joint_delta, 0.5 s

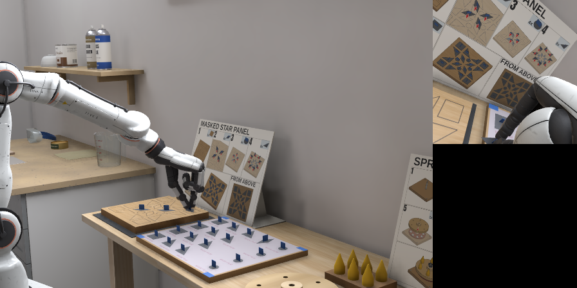R joints 10 1 117 -48 31 48, 626 -153 82, 10 -7 -99, 81 -57 12, 0, tips 22 56 176, 24 73 178, 9 64 90, -14 60 80, -31 60 73. Torso joints 411. Base. Camera -714 -1311 563, 78 61 -17, 61 -79 -3

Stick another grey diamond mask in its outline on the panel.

R310603376311820762500t501509497i502490496m500500500r500500500l501500501
